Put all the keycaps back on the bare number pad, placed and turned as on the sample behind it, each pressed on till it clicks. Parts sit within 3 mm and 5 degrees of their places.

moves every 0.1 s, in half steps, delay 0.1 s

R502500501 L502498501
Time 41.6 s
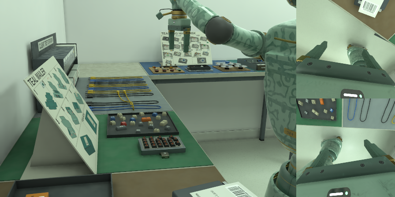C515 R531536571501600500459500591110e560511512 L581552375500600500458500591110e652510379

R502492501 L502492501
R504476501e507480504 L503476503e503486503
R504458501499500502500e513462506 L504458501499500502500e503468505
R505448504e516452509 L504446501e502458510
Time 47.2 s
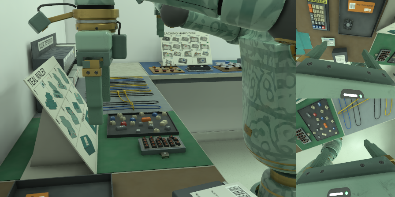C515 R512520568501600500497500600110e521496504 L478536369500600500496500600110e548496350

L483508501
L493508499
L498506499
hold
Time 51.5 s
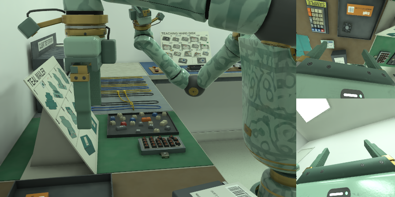C515 R489474535488410458480461590110e549571560 L475538369500600500496500600110e544497353

R471614397587588531500e547458598
R480626392589572536500e537444591
R489622394580546530500e519434578
R497604401559520515500e496432555
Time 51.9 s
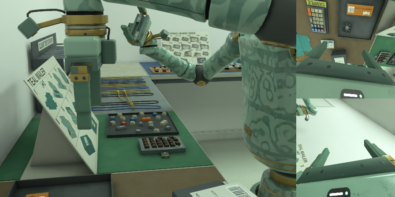C515 R483499512468444424537418545110e559563580 L475538369500600500496500600110e544497353

R499578414537500495500e480436535
R498564424523492480500e470438525
R497562436518490471500e467438519
R495566451518492465500e471440517
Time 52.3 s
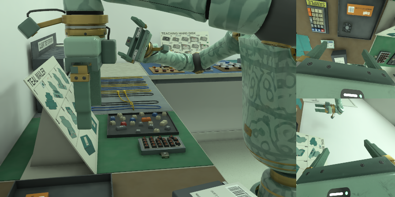C515 R482517495465466413532408523110e556551588 L475538369500600500496500600110e544497353

R494574465519496463500e477440514
R492586479520502462500e482442514
R490594496523506462500e488440516
R487600512526512459500e493440517
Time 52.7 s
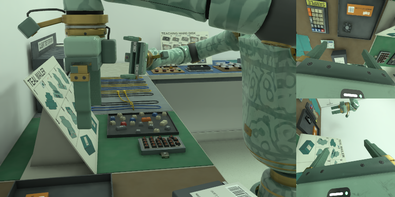C515 R480531488461485409509401513110e551540591 L475538369500600500496500600110e544497353

R479604532525520453500e497442516
R468610554519534436500
R456598565509550420500
R457574558497558415500
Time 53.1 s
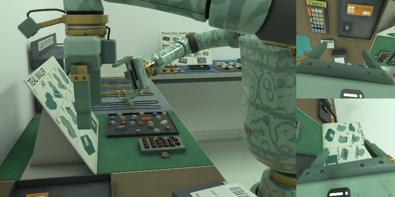C515 R474557497445520419465406500110e550529594 L475538369500600500496500600110e544497353

R466552545489560418500e487488494
R479540532484560422500e485502490
R496534526483560426500e484504488
R508528521484558430500e482502487
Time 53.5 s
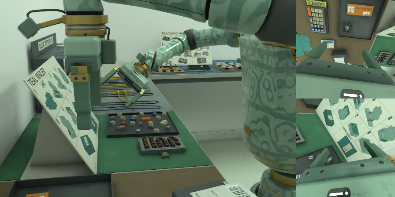C515 R468568506436551442425443533110e548525593 L475538369500600500496500600110e544497353

R521526519486554434500e483506485
R531522516489552440500e485504487
R539520516492550442500e485504487
R545516516497546446500e485504487
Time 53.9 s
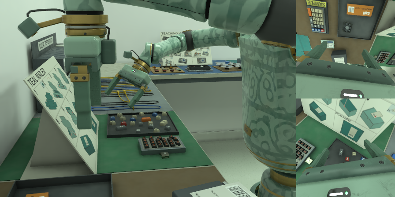C515 R473573510446574460428483567110e545526591 L475538369500600500496500600110e544497353

R549510514500542449500e485504487
R552504514503538454500e486502488
R553500512504534459500e488502489
R552498514506530463500e488504489
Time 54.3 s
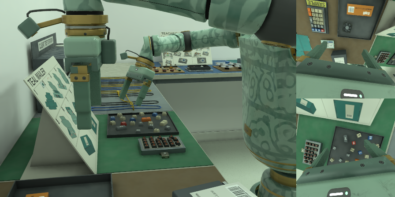C515 R484575513465590473449506586110e542526589 L475538369500600500496500600110e544497353

R549494514508528467500e488504489
R545490513510524471500e489502491
R539488513510520477500e491502489
R536488513510518480500e492504491
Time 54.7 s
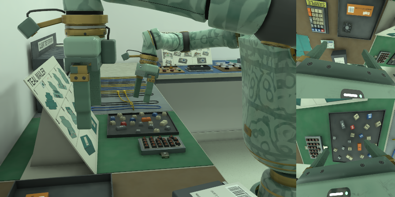C515 R494573516483597483469511594110e540527587 L475538369500600500496500600110e544497353

R533488513510516482500e492504491
R528486514510514485500e491504489
R523486513511510488500e491502492
R520486510509508489500e492502493
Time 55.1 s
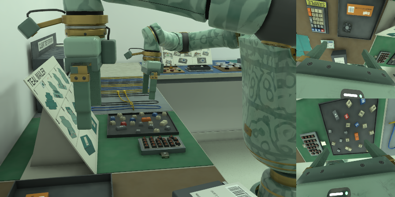C515 R500571518493599492481506598110e539528585 L475538369500600500496500600110e544497353

R516488509507508492500e495502493
R512490508505506494500e497502495
R510490506507504495500e495500496
R509492505505504497500e495500496
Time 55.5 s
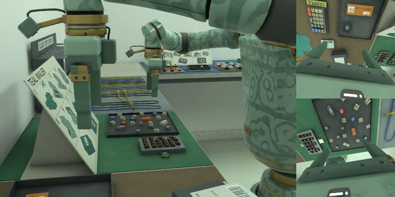C515 R503568520498600497486503599110e538528584 L475538369500600500496500600110e544497353

R507494504503504497500e497500497
R505496504503502497500e498502499
R503496503 L502498501
hold
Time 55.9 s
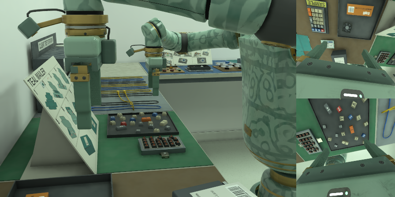C515 R504567521500600500488500599110e537528583 L475538369500600500496500600110e544497353

hold
hold
R485498492500500500460
R468500482499500502460
R443502468499496502460
